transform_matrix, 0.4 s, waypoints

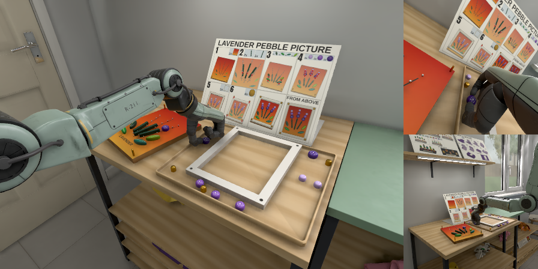R 616 -137 6, 0 0 -100, 86 -50 0, 9, tips 23 35 128, 24 75 130, 8 52 87, -13 48 77. Base. Camera 50 -395 416, 77 37 -52, 40 -91 -6
matrix: 0.505 0.863 0.004 0.616 0.863 -0.505 -0.001 -0.137 0.001 0.004 -1.000 0.006; gripper: 0.009; thumb: 0.023 0.035 0.128; index: 0.024 0.075 0.130; middle: 0.008 0.052 0.087; ring: -0.013 0.048 0.077
base: 0.000 0.000 0.000

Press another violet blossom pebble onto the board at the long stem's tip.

matrix: 0.505 0.863 0.004 0.616 0.863 -0.505 -0.001 -0.136 0.002 0.004 -1.000 0.019; gripper: 0.007; thumb: 0.022 0.036 0.127; index: 0.024 0.072 0.129; middle: 0.008 0.052 0.082; ring: -0.013 0.049 0.072
